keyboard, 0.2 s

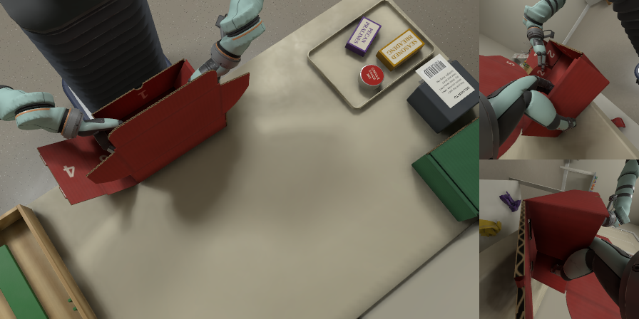R -244 920 285, 48 55 -68, 81 0 58, 0, tips 11 34 103, 14 44 105, 5 38 53. L -74 924 430, 0 99 -17, 81 10 57, 50, tips 13 -9 105, 17 -72 105, 3 -70 105. Base. Camera 966, 1 96 29, 100 -1 0

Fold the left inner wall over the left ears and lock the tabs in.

L> f6 i1 l2 x1 index 1 1 0
